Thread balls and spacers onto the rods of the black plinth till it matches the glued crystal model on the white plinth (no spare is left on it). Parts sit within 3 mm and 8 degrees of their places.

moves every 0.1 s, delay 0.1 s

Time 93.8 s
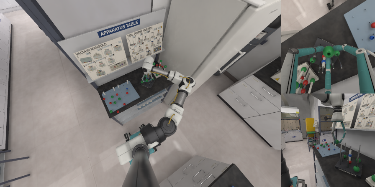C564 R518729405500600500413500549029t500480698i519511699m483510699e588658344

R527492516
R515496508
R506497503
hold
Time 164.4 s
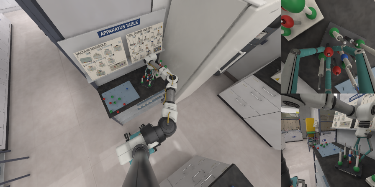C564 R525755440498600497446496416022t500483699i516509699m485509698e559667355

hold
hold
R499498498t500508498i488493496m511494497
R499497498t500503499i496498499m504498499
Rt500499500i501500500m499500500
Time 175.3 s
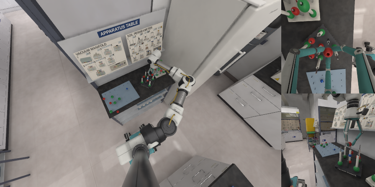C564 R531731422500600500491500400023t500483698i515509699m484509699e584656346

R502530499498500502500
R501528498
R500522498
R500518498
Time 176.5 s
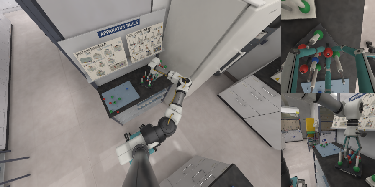C564 R532753421498600498491497400023t500483698i515509699m483509699e583664346

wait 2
Rt500508498i490495497m512493496
R499498499t500503499i497498499m504498499
Rt500499500i501500500m499500500
R499496499t500499500i501501500m499501500
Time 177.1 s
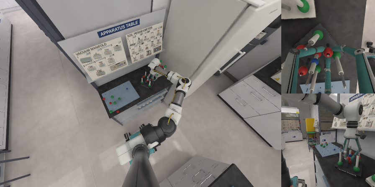C564 R531755422498600498491498400024t500482699i516509699m483509699e583665347

R500487498t500498500i501501500m499501500
R500475498t500498500i502501500m498501500
R500460498t500494500i505503500m495502500e502485501
R499449498t500492500i507504500m494503500
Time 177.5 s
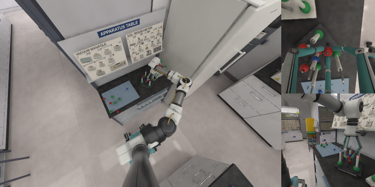C564 R531748421498600498491498400032t500478699i519511699m480511699e584662346

R497442495500501500500m496503500
R493443490500503500500t500496501i503502501m498502500
R482455476500506500500
R468469463500510499500
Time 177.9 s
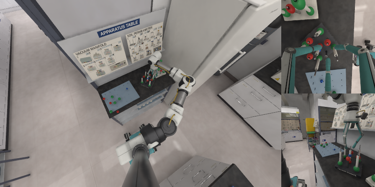C564 R530730420498600498489498401044t500471699i524515699m476514699e585657345

R457482455500511499500e502494499
R450488456500510499500e495495503
R446493459499508499500i501500500e487496508
R443495462499507499500
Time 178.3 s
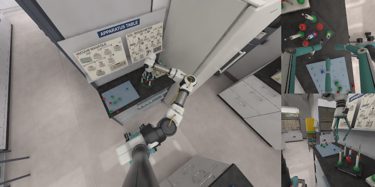C564 R515724405499600500476499403045t500471700i525515700m475514699e586654345

R441496465499506500500
R440497466500505500500
R439498468500504500500
R439498469500503500500e463498516
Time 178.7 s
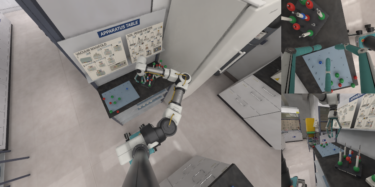C564 R494724393500600499469499405045t500471700i525515700m475514699e577654350

R439498470500503500500e461498515
R439498470500503500500e458498514
R439499469500503500500e454501513
R438499470500503501500e453500511
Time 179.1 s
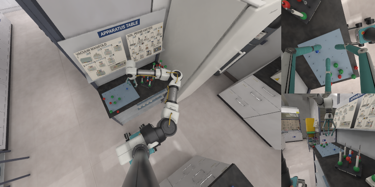C564 R473723383500600500466500406045t500471700i525515700m475514699e563654356

R439501470500503501500e451500509
R439503470500503501500
R440507470500503500500
R441512470500503500500
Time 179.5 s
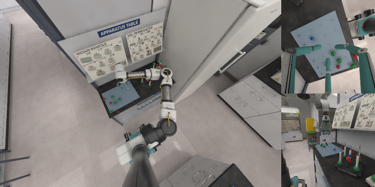C564 R449724371500600499461499408045t500471700i525515700m475514699e540653360

R443517470
R445522471501502500500e450511496
R450526474501502501500e455514494
R455528476501502501500e460514493
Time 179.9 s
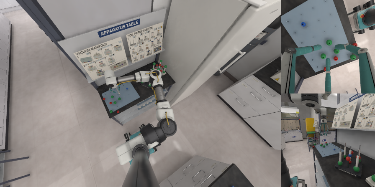C564 R432731362501600499459500409045t500471700i525515700m475514699e525656359

R460532478
R463534480
R466536481500501500500
R468539481
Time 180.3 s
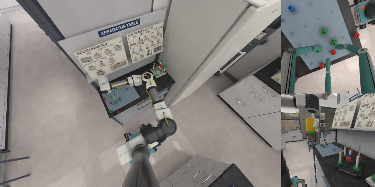C564 R418742355500600500458500409045t500471700i525515700m475514699e510662356

R470542482
R474542484
R479536487501500501500
R484527490
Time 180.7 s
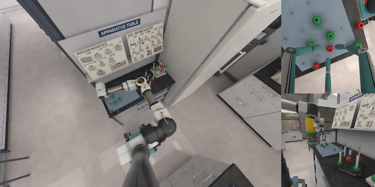C564 R408757349501600499457500410045t500471700i525515700m475514699e499670351

R491516493
Re497502497
R499501498
hold
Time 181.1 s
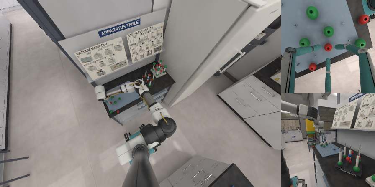C564 R405764348500600500457500410045t500471700i525515700m475514699e495675348

hold
R500509499
R501518498
R501524498
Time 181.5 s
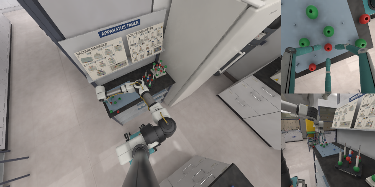C564 R405766348500600500457500410045t500471700i525515700m475514699e495675348

R501523498
R500515499
R500507499
hold
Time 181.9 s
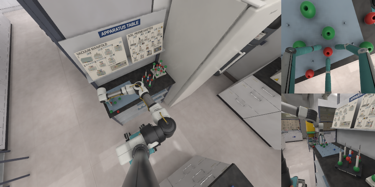C564 R405773348500600500457500410045t500471700i525515700m475514699e495680347

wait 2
Rt500503500i497498500m502499500
Rt500505500i495497500m504498500
Rt500505500
Rt500505500i495497500m504498500
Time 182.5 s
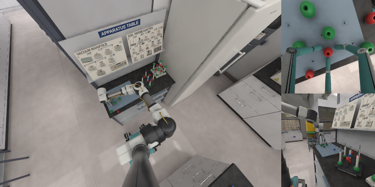C564 R405773348500600500457500410040t500474700i523513700m477513699e495680347

Rt500505500i495497500m504498500
Rt500505500i495497500m504498500
Rt500505500i495497500m504498500
Rt500501500i499499500m504498501
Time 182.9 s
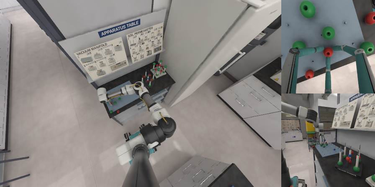C564 R405773348500600500457500410028t500480700i517510700m482510699e495680347

Rm504498500
Rt500504499i495497498m503498499
Rt500510497i488493496m507495496
Rt500512496i486492495m510494496
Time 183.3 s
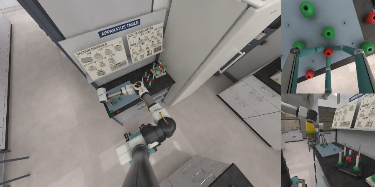C564 R405773348500600500457500410025t500480700i516509700m484509700e495680347

R500497498
R500489498
R500479499t500509498i488492496
R505470503500501500500m511494496e507483508
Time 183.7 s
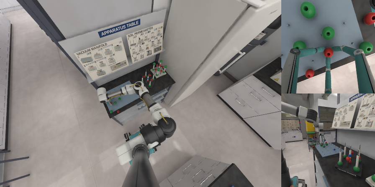C564 R405772347500600500457500410023t500482699i515510700m484509699e495680347

R512466507500503500500e515479512
R526467515500507500500
R538471522500510500500
R547474528499512500500
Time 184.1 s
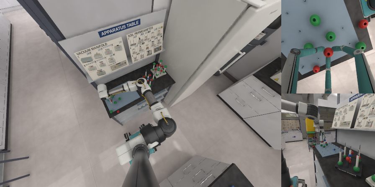C564 R413759353500600500451500413023t500482699i515509700m484509699e505672353

R550475530499512500500
R552476530500513499500
R552476530500513499500e548484511
R551476530500513499500
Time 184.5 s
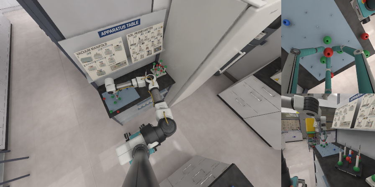C564 R429752362499600500439500420023t500482699i515509700m484509699e518669357

R551476530500513499500
R551476530500513499500
R551476530500513499500
R551477531500513500500
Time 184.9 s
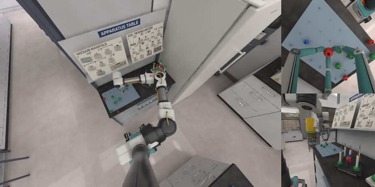C564 R447743374500600500427500431023t500482699i515509700m484509699e536663359

R552478530499513500500e545488496
R552479531500513500500e541488495
R552480531500513499500e540489493
R553484531500513499500e538491492
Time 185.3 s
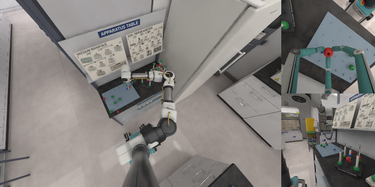C564 R465736386499600500417499444023t500482699i515509700m484509699e552660358

R554485532500514499500
R554486532500514499500
R554487531500514499500
R554489532500513499500
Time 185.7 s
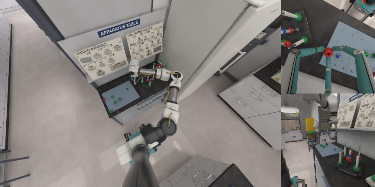C564 R484731397500600500409500459023t500482699i515509700m484509699e565656355

R554492532501513499500
R552494531501513500500e522497491
R549495529501513500500e520496491
R540496523500511500500
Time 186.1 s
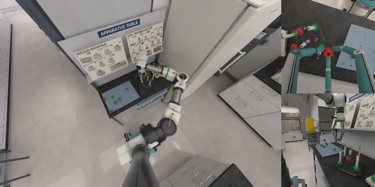C564 R503729409500600500403500474023t500482699i515509700m484509699e574656352

R529498516500508499500
R516498508
hold
hold
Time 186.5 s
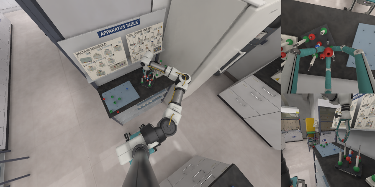C564 R513728415500600499401500483023t500482699i515509700m484509699e578655350

R499499499501500500500
R499499499
hold
R500500498
R500508498500500501500
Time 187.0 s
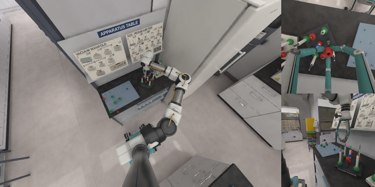C564 R513728415500600500401500483023t500482699i515509700m484509699e578655350

R500518498
R500526498500500502500
R500529498500500502500
R500527498
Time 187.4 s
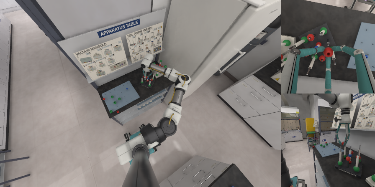C564 R513737415498600500401498483023t500482699i515509700m484509699e579659349

R500522498
R499518498
R499516498
R500514498
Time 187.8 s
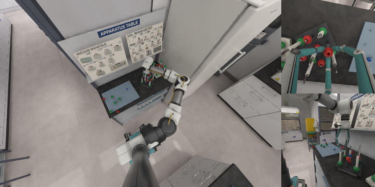C564 R513744415498600500401498483023t500482699i515509700m484509699e579661349

R500513499
R499515498
R499519498e497505501
R499518499
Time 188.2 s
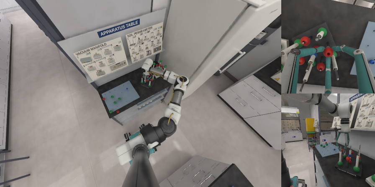C564 R513751415498600500401498483023t500482699i515509700m484509699e578664349

R500515499
hold
R499503498
hold
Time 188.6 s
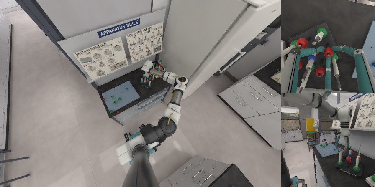C564 R513755415498600500401498483023t500482699i515509700m485509699e577665349

R499499498t500508498i489491496m512495496
hold
Rt500506498i491493497m509496497
Rt500502499i496499499m502498499
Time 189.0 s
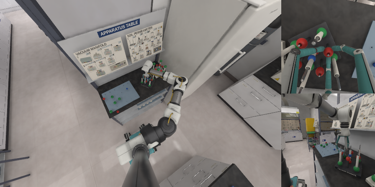C564 R513755415498600500401498483023t500482699i516508700m485510699e577665349

R500498499t500499500i500501500m499500500
R500497499t500499500i501501500m498500500
R500495499t500498500i501501500m498501500
R499487498t500498500i502501500m498501500
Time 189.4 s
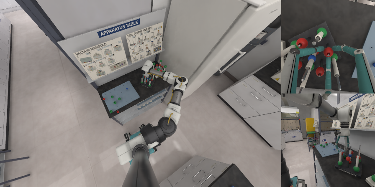C564 R513755415498600500401498483027t500480699i517510700m483510699e577665349

R499477498t500495500i505503500m495503500
R499462498t500492500i507504499m493504500
R499451498m494503500
R498444497500499500500i503502500
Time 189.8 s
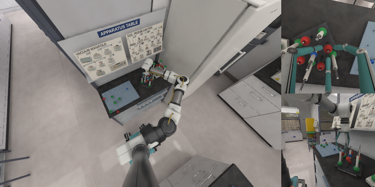C564 R513746415498600500401498483041t500473699i523513699m477514699e578662349

R494446492500497500500e503481499
R482463479500492500500e501485500
R469484465500488500500
R460502455500486499500
